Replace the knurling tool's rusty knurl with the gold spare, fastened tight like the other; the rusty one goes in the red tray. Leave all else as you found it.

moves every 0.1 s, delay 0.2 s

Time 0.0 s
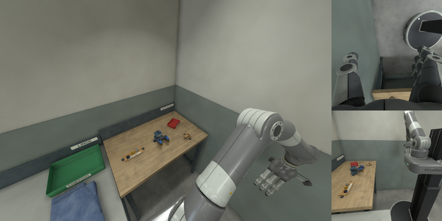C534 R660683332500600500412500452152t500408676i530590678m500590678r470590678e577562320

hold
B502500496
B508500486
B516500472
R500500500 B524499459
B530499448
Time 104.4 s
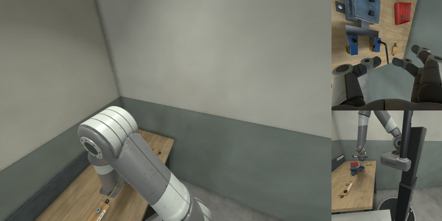C534 R443691355508564577516423562026t500474658i530574679m500524661r470626655e461552295

R512507495526496498500e448556484
R517507495525497498500e455560492
R520509498523497498500e459566494
R519512501522497498500e464569495
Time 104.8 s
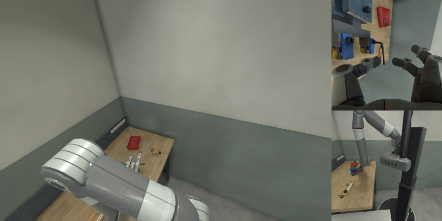C534 R448694354504530595512405529026t500474658i530574679m500524661r470626655e439574288

R518514503520498498500e472571498
R514515506514499498500e483558504
R508515509508499499500e491537509
R504511507e496520506
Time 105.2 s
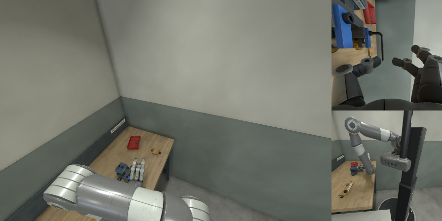C534 R455698356502503600509400502026t500474658i530574679m500524661r470626655e428601288

R501505503
R500501501
hold
hold
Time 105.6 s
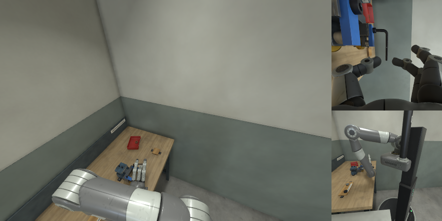C534 R455701358501500600508400500026t500474658i530574679m500524661r470626655e426607290

hold
R500499504500498498500t500498503i500519496m500499499r500498502
R500498509500497497500t500491509i500549480m500494497r500496503
R501499511500498498500t500483510i500548478m500499500r500498501
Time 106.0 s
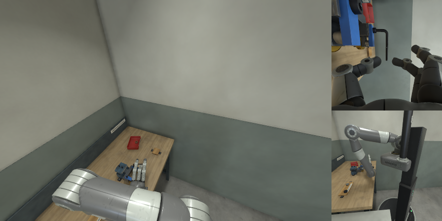C534 R455701358501500600508400500026t500474658i530574679m500524661r470626655e426607290

R501499512500499499500t500491502
R500500511t500500493
R500500510t500504492
R500500507t500507496m500501500r500501500
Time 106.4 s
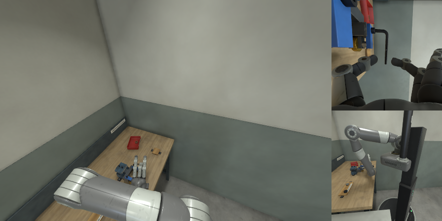C534 R455701363498500600505400500033t500465664i530622659m500522660r470624657e426607291

R500500504t500507500
Rt500504500m500498499
Rt500506498i500499501m500492496r500494505
Rt500501499i500502498m500499499r500499501
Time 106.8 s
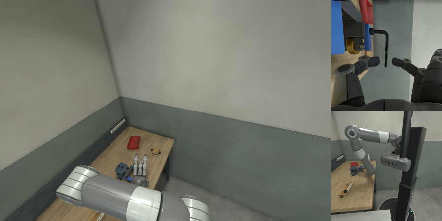C534 R455701366498500600505400500028t500471658i530623659m500523660r470626656e427607293

Rt500504498i500499500m500496498r500498502
Rt500502501i500502498m500499502r500503498
Rt500504501m500497502
Rt500504501
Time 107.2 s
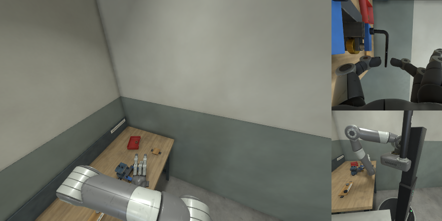C534 R455701366498500600505400500019t500475657i530620661m500518658r470624658e427607293

Rt500505501m500496501
Rt500505500m500495500
Rt500505500m500495500
Rt500504500m500495500
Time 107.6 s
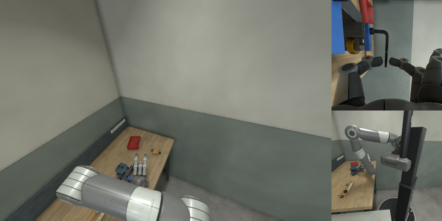C534 R455701366498500600505400500011t500480658i530622660m500514660r470623658e427607293

Rt500504500m500495500
Rt500504500m500495500
Rt500505500
Rt500505500
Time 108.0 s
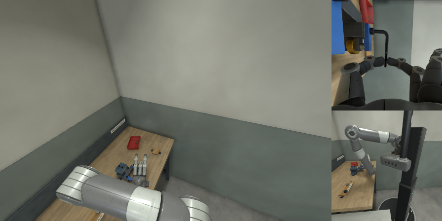C534 R455701366498500600505400500001t500484658i530622660m500509660r470623658e427607293

R499499499500500499500t500502498m500496497r500501499
R499498499500500498500i500501499m500494497r500499501
R500498500500500498500t500503498i500499500m500492496r500498502
R500498501500500498500t500504498i500498501r500497502
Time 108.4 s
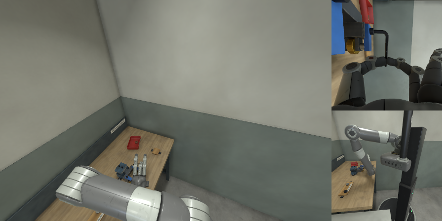C534 R455701365498500600504400500000t500486658i530621660m500508660r470623659e427606292

R499498500501500498500i500499501m500492496r500497503
R500498498t500505497i500501499m500492495r500497502
R500498499t500506497i500502499m500491495r500495504
R500498501t500506496m500490494r500495504
